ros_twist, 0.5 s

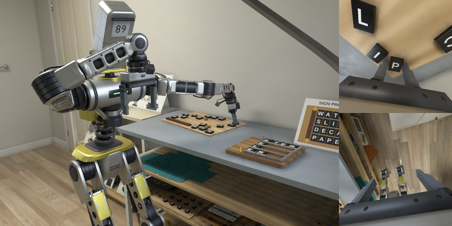R 386 -120 307, 0 0 -100, 0 -100 0, 110. L 190 777 23, 18 11 -98, -52 85 0, 40. Base. Camera 1125 -717 519, -69 68 -24, 71 70 -4

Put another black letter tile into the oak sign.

right_twist: {linear: {x: 0.000, y: 0.000, z: 0.000}, angular: {x: 0.00, y: 0.00, z: 0.00}}
right_gripper: {position: 0.110}
left_twist: {linear: {x: 0.000, y: 0.000, z: -0.001}, angular: {x: 0.00, y: 0.00, z: 0.00}}
left_gripper: {position: 0.025}
cmd_vel: {linear: {x: 0.000, y: 0.000}, angular: {z: 0.000}}
